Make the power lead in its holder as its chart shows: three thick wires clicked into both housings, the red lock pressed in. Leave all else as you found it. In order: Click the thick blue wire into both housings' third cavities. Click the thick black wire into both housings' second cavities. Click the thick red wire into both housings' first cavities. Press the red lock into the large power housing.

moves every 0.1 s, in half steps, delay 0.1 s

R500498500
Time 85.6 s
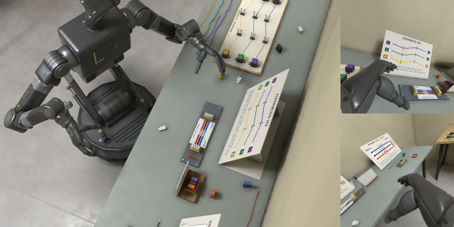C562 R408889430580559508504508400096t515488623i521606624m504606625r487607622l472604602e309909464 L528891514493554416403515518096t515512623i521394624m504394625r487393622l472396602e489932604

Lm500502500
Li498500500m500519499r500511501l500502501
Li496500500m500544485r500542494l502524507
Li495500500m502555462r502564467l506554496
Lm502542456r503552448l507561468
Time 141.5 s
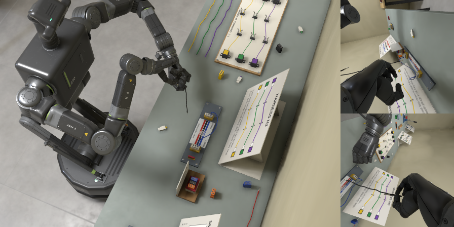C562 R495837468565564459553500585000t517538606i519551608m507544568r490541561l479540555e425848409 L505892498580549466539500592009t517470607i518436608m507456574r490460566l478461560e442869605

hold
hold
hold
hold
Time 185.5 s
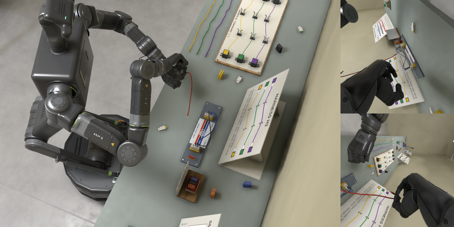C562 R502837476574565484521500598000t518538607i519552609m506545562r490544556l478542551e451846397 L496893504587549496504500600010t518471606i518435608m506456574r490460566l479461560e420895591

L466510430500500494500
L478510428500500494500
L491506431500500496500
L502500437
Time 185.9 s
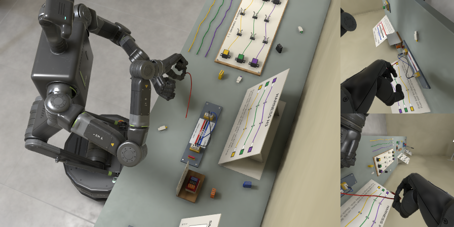C562 R502836475574565484521500598000t518538607i519552609m506545562r490544556l478542551e451846397 L490895490589544497504500600011t518472606i518435608m506456575r490460566l479461560e418903578

L506498449
L505498463
L502498482
hold
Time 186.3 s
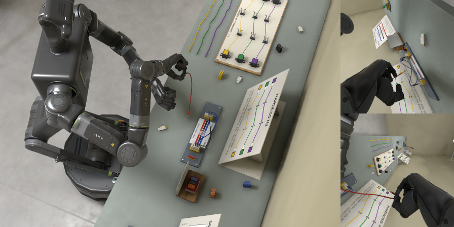C562 R502837475574565484521500598000t518538607i519552609m506545562r490544556l478542551e451846397 L491896479590544497504500600011t518472606i518435608m506456575r490460566l479461560e421905567

hold
hold
hold
hold
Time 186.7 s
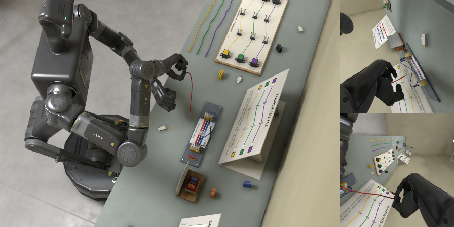C562 R502837475575565484521500598000t518538607i519552609m506545562r490544556l478542551e451846397 L491896478590544496504500600011t518472606i518435608m506456575r490460566l479461560e421905567

hold
hold
hold
hold
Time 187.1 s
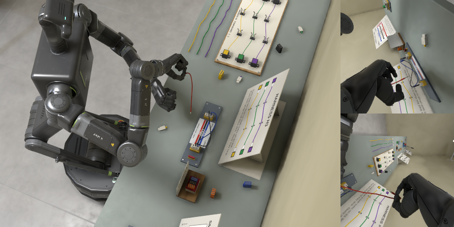C562 R502837475574565484521500598000t518538607i519552609m506545562r490544556l478542551e451846397 L491895478590544496504500600011t518472606i518435608m506456575r490460566l479461560e421905567

hold
hold
hold
hold
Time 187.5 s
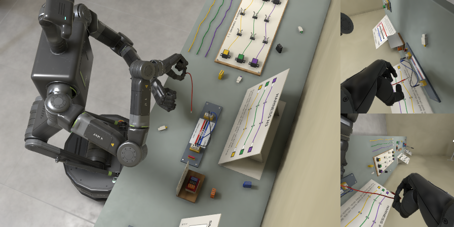C562 R502837475574565484521500598000t518538607i519552609m506545562r490544556l478542551e451846397 L491895478590544496504500600011t518472606i518435608m506456575r490460566l479461560e421905567

hold
hold
hold
hold
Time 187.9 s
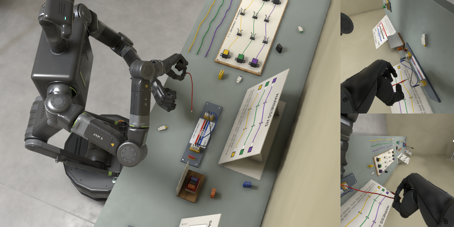C562 R502837475574565484521500598000t518538607i519552609m506545562r490544556l478542551e451846397 L491896478590544496504500600011t518472606i518435608m506456575r490460566l479461560e421905567

hold
hold
hold
hold
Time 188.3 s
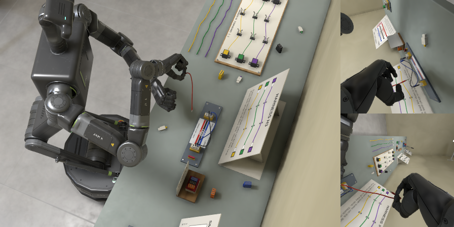C562 R502837475574565484521500598000t518538607i519552609m506545562r490544556l478542551e451846397 L491896478590544496504500600011t518472606i518435608m506456575r490460566l479461560e421905567

hold
L519500490
L537504480
L550506474
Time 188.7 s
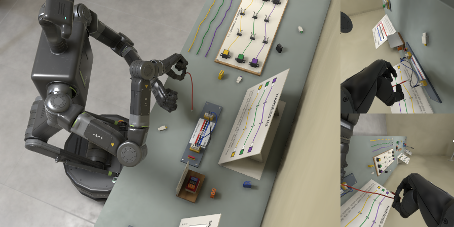C562 R502836475575565484521500598000t518538607i519552609m506545562r490544556l478542551e451846397 L494896476590544496504500600011t518472606i518435608m506456575r490460566l479461560e422905566

L551506476
L547502483
L541500492
L537498499
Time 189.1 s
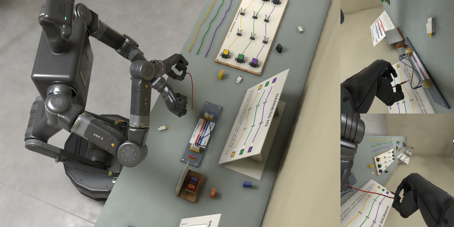C562 R502837475574565484521500598000t518538607i519552609m506545562r490544556l478542551e451846397 L504897472590544496504500600011t518472606i518435608m506456575r490460566l479461560e429902561

L530496500e512492490
L517496500e505498491
L504498500e501500496
hold
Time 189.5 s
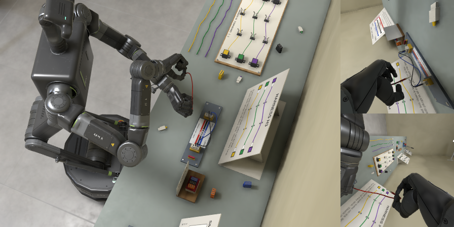C562 R502837475574565484521500598000t518538607i519552609m506545562r490544556l478542551e451846397 L510897472590544496504500600011t518472606i518435608m506456575r490460566l479461560e432900559

hold
hold
hold
Lt500495500i500505500
hold
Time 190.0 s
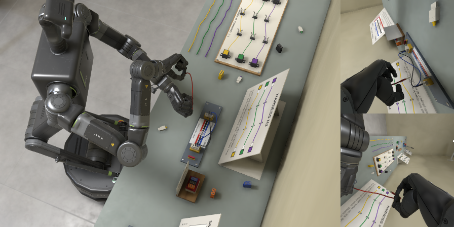C562 R502837475574565484521500598000t518538607i519552609m506545562r490544556l478542551e451846397 L510897472590544496504500600011t518472606i518435608m506456575r490460566l479461560e432900559

Li500505500
Lt500498500i501505500
Lt500498500i501505500
Lt500498500i501505500
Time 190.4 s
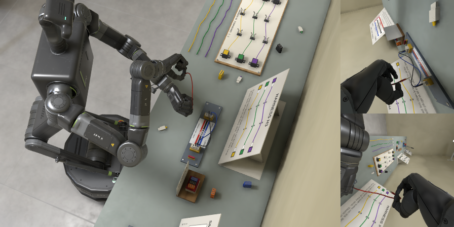C562 R502837475574565484521500598000t518538607i519552609m506545562r490544556l478542551e451846397 L510897472590544496504500600003t518467606i518441608m506456574r490460566l479461560e432900559

Lt500497500i500505500
Lt500497500i500505500
Lt500497500i500505499
Lt500497500i501505499
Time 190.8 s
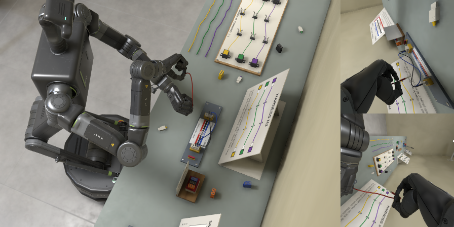C562 R502837475574565484521500598000t518538607i519552609m506545562r490544556l478542551e451846397 L510897472590544496504500600000t518463606i519447608m506456574r490460566l479461560e432900559

Lt500497500i501505499
Lt500496500
Lt500495499
Lt500492495i501507494m500500499r500500499l500500499
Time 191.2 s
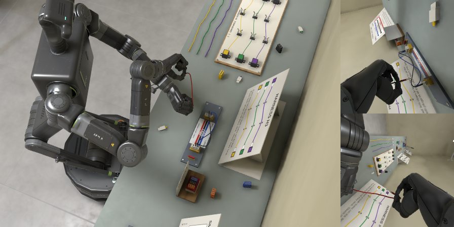C562 R502837475574565484521500598000t518538607i519552609m506545562r490544556l478542551e451846397 L510897472590544496504500600000t518462608i519449609m506456574r490460566l479461560e432900559

Lt502485490i503514488m500500497r500500497l501500497
Lt503480486i504519484
Lm500500497r500500497l501499497
Lt502481487m500500497r500500497l501500497
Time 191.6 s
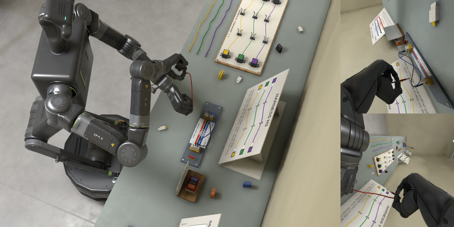C562 R502837475574565484521500598000t518538607i519552609m506545562r490544556l478542551e451846397 L510897472590544496504500600000t518461607i519449609m506456572r490460563l479461557e432900559

Lm500500497r500500497l500500498
R501504496 L499498502m500500497r500500497l500500498
R512526479500500496500 L504498506m500500497r500500497l500500498
R523548460497500490500 L510500508498504499500m500500497l500499498
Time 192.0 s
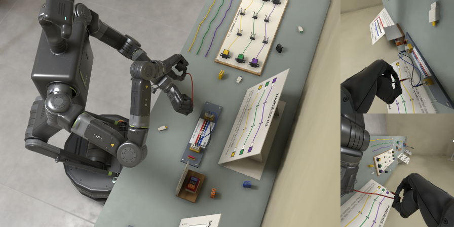C562 R502837474575564484521500598000t518538607i519552609m506545562r490544556l478542551e451847397 L510897472590544496504500600000t518461607i519449609m506456568r490460560l479460554e432900559

R532566443497498486500 L514500507498506499500m500500497r500499498l500499498
R534574436497498486500 L516502508499506502500m500500497
R538580433499498487500 L520500510497508501500r500499499l500499499
R537580435497498486500 L523502513497510501500m500499498r499499499l500499499
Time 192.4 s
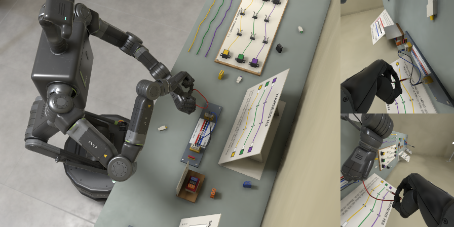C562 R510852462580557483520500598000t518538607i519552609m506545562r490544556l478542551e441856386 L514898473589544492508501600000t518461607i519449609m506456564r491460558l479459552e434898562

R532584437497498486500 L526504516497510501500
R521590442497498484500 L526504516497510501500r499499499
R507594447497498484500 L524506511498508499500r500499499
R494598453497498486500 L519510507498506499500r500498499
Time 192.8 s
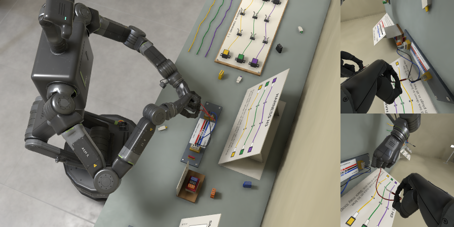C562 R516870449586548483519500598000t518538607i519552609m506545562r490544556l478542551e426865377 L519899475588545485515503599000t518461607i519449609m506455563r490459557l478458551e438893568

R483600460497500486500 L514512503
R476598466498500489500 L512512502498502499500
R474594471498498489500 L511512500
R479582477497498490500 L511516498
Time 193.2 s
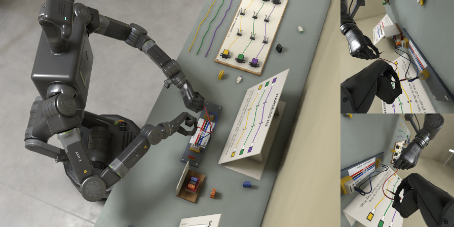C562 R513891440590540483518500598000t518538607i519552609m506545562r490544556l478542551e412872372 L523902475588544483517504598000t518461607i519449609m506455563r490457556l478458551e440891569

R486564486498500493500 L510514497
R492552493 L507514498
R496542500 L507512498
R497534503 L504508500
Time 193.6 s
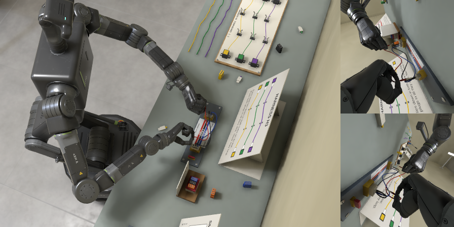C562 R510904437592536483518500598000t518538607i519552609m506545562r490544556l478542551e403879373 L525905475588544483517504598000t518461607i519449609m506455563r490457556l478458551e441891568

R499516502
hold
L497498501
R497498503
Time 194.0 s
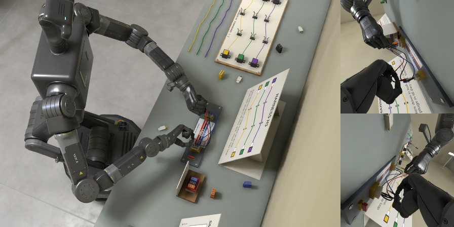C562 R510908437592536483518500598000t518538607i519552609m506545562r490544556l478542551e402881374 L526906474588544483517504598000t518461607i519449609m506455563r490457556l478458551e441890567

hold
hold
R499496502
hold
L499498504
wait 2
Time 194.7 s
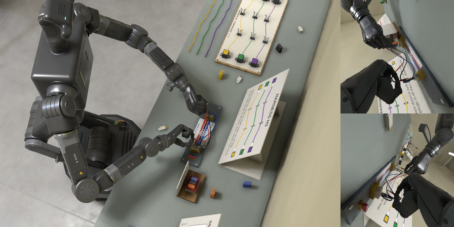C562 R510908437592536483518500598000t518538607i519552609m506545562r490544556l478542551e402881374 L525906474588544483517504598000t518461607i519449609m506455563r490457556l478458551e441891567

L499496502
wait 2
R501500498
R503502497
R506502496
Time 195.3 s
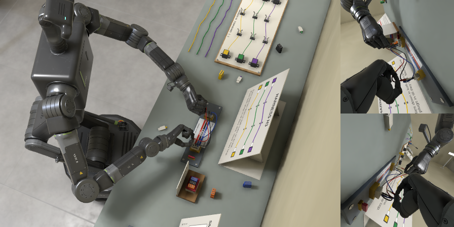C562 R510908437592536483518500598000t518538607i519552609m506545562r490544556l478542551e402881374 L526906474588544483517504598000t518461607i519449609m506455563r490457556l478458551e441890567

R508502496 L499498502
R506504496 L501502503493500502500
R503504499 L503504503487500501500
R500506500 L505506504485500501500
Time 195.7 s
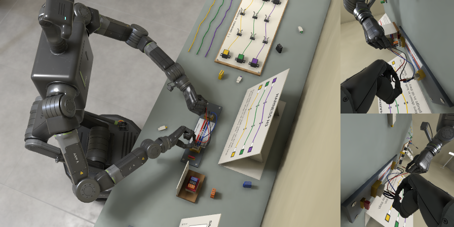C562 R512909436592536483518500598000t518538607i519552609m506545562r490544556l478542551e403881374 L526906474588544482517506598000t518461607i519449609m506455563r490457556l478458551e441890567

R499508502 L505506504485500499500
R497508501 L501506503
R497504501 L499508502
R495502502 L497508501
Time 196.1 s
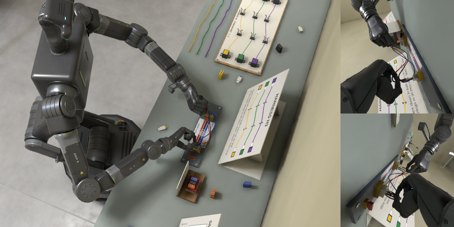C562 R512911436592536483518500598000t518538607i519552609m506545562r490544556l478542551e403882374 L527908475588542478517514597000t518461607i519449609m506455563r490457556l478458551e441891569

R492502505 L497510501
R490506505t501511494 L497512501
R490512505t502513492i503488491 L499512502
Rt502514491i503486489 L499510502499500502500
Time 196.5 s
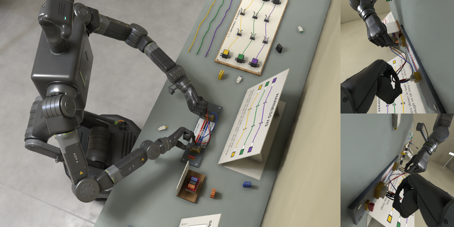C562 R511912436592536483518500598000t517538607i519552609m506545562r490544556l478542551e402882375 L527910474588542478517515597000t518461607i519449609m506455563r490457556l478458551e441891568

R495508502t503516490i504484488
Rt503518488i504483486
Rt503519487i504481485
hold
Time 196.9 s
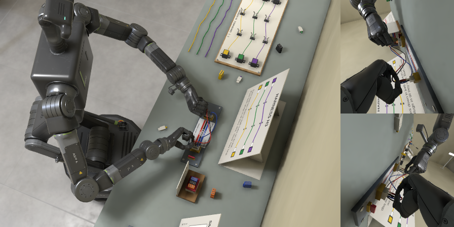C562 R510913436592536483518500598000t517538607i519552609m506545562r490544556l478542551e401883375 L527911474588542478517515597000t518461607i519449609m506455563r490457556l478458551e441891568

hold
R497500501 L499498504
R497498501t503515490i503486488m500499502r500499501l500499501 L499494504t502485490i504514489m500500501r500501501l500500501
Rt502506496i501497495m500499506r500496504l501497503 Lt500495495i501502495m500502504r500500503l500501503
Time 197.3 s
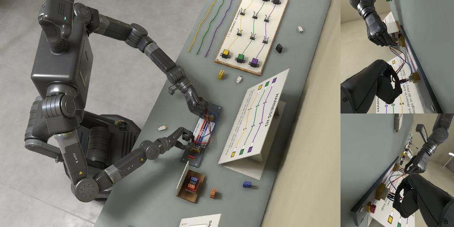C562 R511913436592536483518500598000t517538607i519552609m506545562r490544556l478542551e401883375 L527911474588543478517515597000t518461607i519449609m506455563r490457556l478458551e441891569

R500496500t501497500i499507498m500498510r500497508l501498507 L499496502t499504499i499492499m500501509r500503507l500501505
R502488501t501494501i499509499r500499505l501498507 L501498503t500506500i499490500m500501506r500502505l501502507
R504480500t500493501i498509500m500500503r500500503 L506498502t500507501i499490501r500501503
R504484500t499496500i499504501m500500502r500500502 Lt500504501i499495501m500500502r500500502l501501503
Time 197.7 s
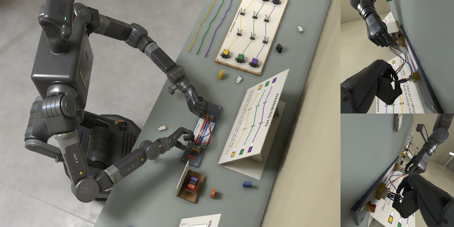C562 R511912436592536483518500598000t518536606i519557607m507543571r490540563l479539557e401883375 L527911475588543478517515597000t518464606i519443607m506457570r490460562l478460556e441890569

Rt500499499m500500502l500500502 Lt500501500i500499500r500500502
R499496502r500500502 Li500501500m500500504r500500502l500500501
Rr500500502 Lm500500502r500500502
Lm500500502r500500502
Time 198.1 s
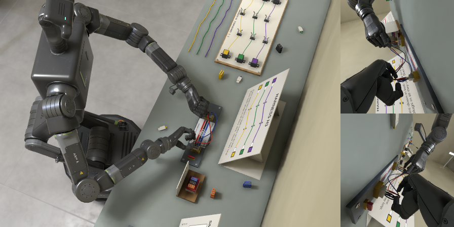C562 R512911436592536483518500598005t518533606i518562608m507543573r490540565l479539560e402881374 L528911475588543478517515597005t518467606i518438608m506457572r490460564l479461559e442890569

hold
R499498504
R500498506
hold
hold
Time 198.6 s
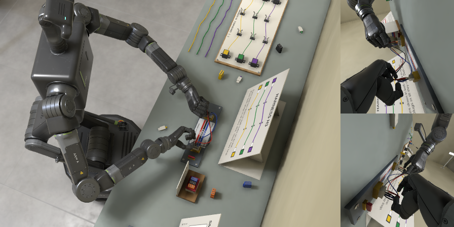C562 R512911436592536483518500598005t518533606i518561608m507543574r490540566l479539560e402882374 L528911475588543478517515597004t518467606i518439608m507457574r490460566l478461560e442890569

hold
Rt500505501i501495500 Lt500496500i501505500
hold
Rt500504500i501494500 Lt500496500i501505500
Ri501494500 Li500505500
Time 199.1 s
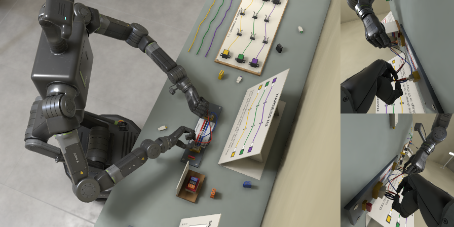C562 R512911436592536483518500598000t518537607i519557608m507543574r490540566l479539560e403882375 L528911475588543478517515597000t518464606i519443608m507457574r490460566l478461560e442890569

Ri501495499 Li500505500
Rt500501500i501495499 Lt500498500i500505499
Rt500503500i500495499 Li501505499
Rt500504500 Lt500496500i501505498
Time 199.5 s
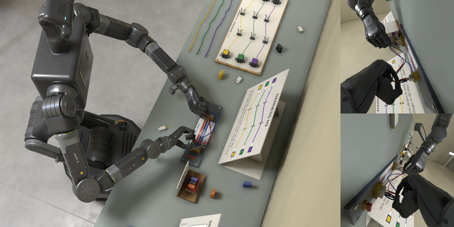C562 R512911436592536483518500598000t518537607i520552608m507543574r490540566l479539560e403882375 L528911475588543478517515597000t518463607i519447609m507457574r490460566l478461560e442890569

Rt499505499i500495498 Lt500495500i501505498
Rt500504498i501496497l500500499 Li500501499
Rt501511493i502489492m500500498r500500498l500500498 Lt500494496i501507495m500500499r500500499l501500499
Rt502517488i504484487m500500497r500500497l501500497 Lt501487491i503514490m500500497r500500497l501500497
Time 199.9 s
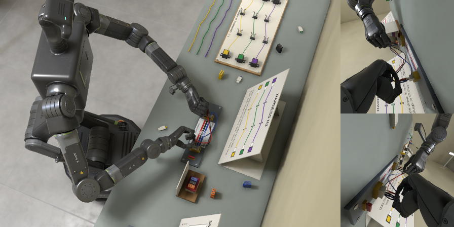C562 R512910436592536483518500598000t518538607i519552609m507543574r490540566l478539560e403882374 L528911475588543478517515597000t518461608i519447609m507457574r490460566l478461560e442890569

Rt503519487i504482486m500500497 Lt503482487i505519485
Rm500500497r500500497l501501497 Li504517487m500500497r500500497
R499496502m500500497r500500497 Lm500500497r500500497l501500498
Rm500500497l501500498 Lm500500497l501500498
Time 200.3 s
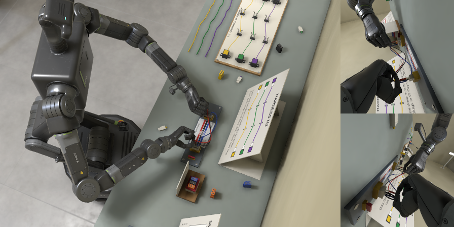C562 R512911436592536483518500598000t518540606i520549607m507543570r490540562l479539556e403882375 L528911475588543478517515597000t518459606i519450607m507457571r490460563l479461557e442890569

R499500502m500500497r500500497l500500498 L499500502m500500497r500500497l500500498
R497504501m500500497l500500498 L499506502m500500497r500500497l500500498
R497508501m500500497r500501497l500500498 L499510504m500500497l500500498
R497512501m500500497l500501498 L499512504m500500497r500499497l500499498
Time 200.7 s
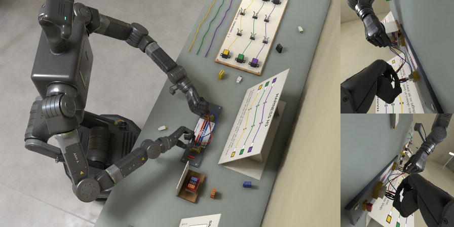C562 R512911436592536483518500598000t518540606i520549607m507543566r490540559l479540554e403882375 L528911475588542478517515597000t518459606i519450607m507457567r490460559l479461554e442890569

R498514499m500501498 L499514504m500500497l500499498
R498516499m500501498r499501498 L500518504m500499498
R498520499m500501499l500501499 L500520504m500499498r499499499l500499499
R498522499r499501499 L500522506m500499499l500499499
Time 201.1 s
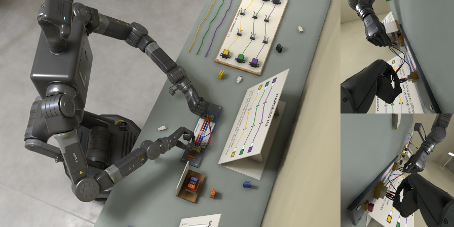C562 R512912436592535483518500598000t518540606i520549607m507544563r490541557l479541552e402883375 L528912475588542478517515597000t518459606i519450607m507456564r490459557l479460552e442890569

R498526499r500502499l500501499 L500526506r500498499
R498528499 L500530506
R498530499 L500530506
hold
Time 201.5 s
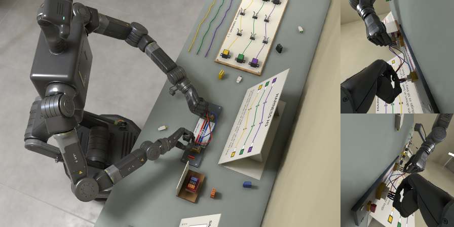C562 R511913436592535483518500598000t518540606i520549607m507545563r490543556l478542551e402883375 L528913475588541477518516597000t518459606i519449607m507455563r490457556l478459551e442889569

hold
R499510502 L500530506
R500500504 L500532506
R500500504 L502530507
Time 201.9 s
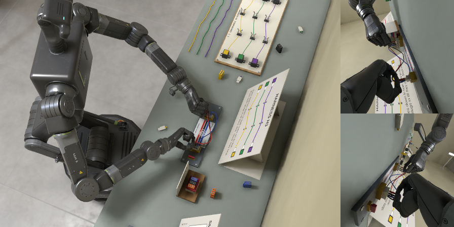C562 R511913436592536483518500598000t518540606i520549607m507545563r490543556l478542551e402883375 L528914475588542477518516597000t518459606i519449607m507455563r490457556l478459551e442889569

L499528508
L499530508
L498532510
R501502503 L498534510
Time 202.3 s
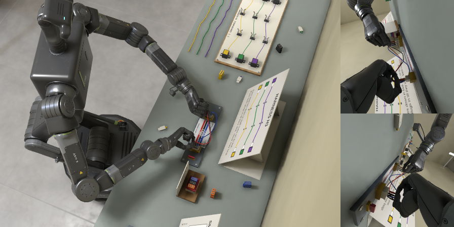C562 R511913436592536483518500598000t518540606i520549607m507545563r490543556l478542551e402883375 L528914475588541477518516597000t518459606i519449607m507455563r490457556l478459551e442889569

hold
L498536510
L498538510
hold
hold
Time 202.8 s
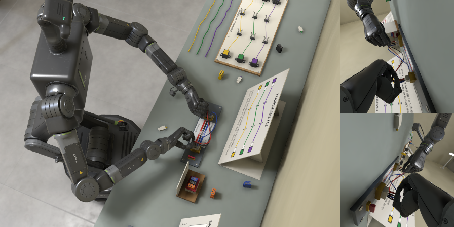C562 R511913436592536483518500598000t518540606i520549607m507545563r490543556l478542551e402883375 L528914475588541477518516597000t518459606i519449607m507455563r490457556l478459551e442889569

R501500503t502516490i503487490m500500501r500499501l500500501 L500518506t502486490i503515490m500500501r499500501
R500498504t501505497i501500497m500498503r500498503l500500503 L499502504t501495496i501504496m500502503r499500503l500500503
R500496504t500490500i498516500m499500506r500497505l501498506 L500500504t500506500i499492500m499501506r500502508l501502507
Rt499486499i498518500m499500506r500498509l501498507 Lt500511502i498487501m499501510r500501506l500501505
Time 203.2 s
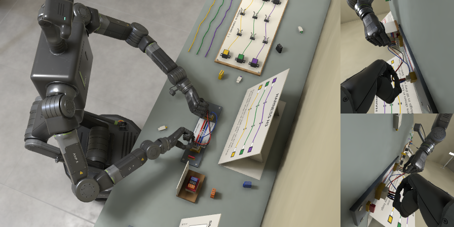C562 R511912436592536483518500598000t518540606i520550607m507544564r490542557l478542552e402883375 L528913475588542478517515597000t518459606i519449607m507456564r490457557l478459552e442889569

Rt499482501i497521501m500500506 L499504504t500513503i498487501r500501503l500501503
R497494503t499488502i498510501m500500506l500499503 L495498502t500508502r500500502l500500502
R480482508500502500500t500495501 L490492503t500502499i500498500r500500502
R463470514502506501500 L483486506499500497500t500499499i500501500
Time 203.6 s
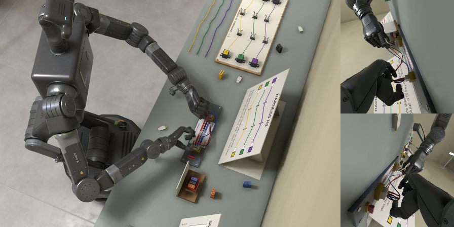C562 R511912437592536483518500598020t517523607i517572607m506544572r490540565l479540559e402883375 L528914475588543478517515597010t517471608i518435608m506457574r490459563l478460557e442890569

R464472510508516503500t500501499i500499500m500500501 L479480511r500500502l501500501
R477482500514526507500 L475478516498500499500
R486490493518532509500 L476480523r500501501
R488492491520532510500 L480482531l500501501e476510525
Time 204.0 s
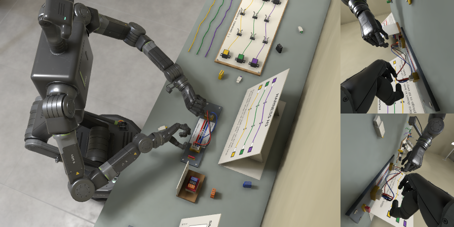C562 R505908437587541474531494595020t517522606i517571607m506544574r490540566l478539559e396888378 L523910477588542477517516597009t518470607i518436608m506457574r490459566l479460559e438892571

R488492491520534510500 L481484540502498501500e474508529
R486490491519534511500 L480484544504496501500e477504532
R486492491517532511500 L481484546504496501500e481498535
R488492491517532511500 L483484547504496501500e481496535
